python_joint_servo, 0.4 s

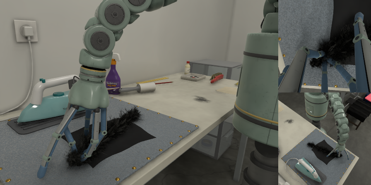R joints -75 32 8 5 3 19 -152, 332 605 21, 8 17 -98, -86 -48 -15, 0, tips 0 -8 193, 115 -37 184, 2 3 189, -4 6 192, -103 -33 189. Torso joints 254. Camera -73 854 324, 63 -73 -28, -75 -66 3
arm.servo_j([-1.312, 0.550, 0.141, 0.079, 0.045, 0.331, -2.648])
arm.gripper.move(0.000)
arm.move_thumb(0.000, -0.008, 0.193)
arm.move_index(0.115, -0.037, 0.184)
arm.move_middle(0.002, 0.003, 0.189)
arm.move_ring(-0.004, 0.006, 0.192)
arm.move_little(-0.103, -0.033, 0.189)
torso.move(0.254)

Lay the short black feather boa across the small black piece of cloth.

arm.servo_j([-1.348, 0.547, 0.166, 0.078, 0.048, 0.336, -2.664])
arm.gripper.move(0.011)
arm.move_thumb(0.000, -0.015, 0.191)
arm.move_index(0.133, -0.043, 0.170)
arm.move_middle(0.009, 0.013, 0.191)
arm.move_ring(-0.009, 0.013, 0.191)
arm.move_little(-0.128, -0.041, 0.174)
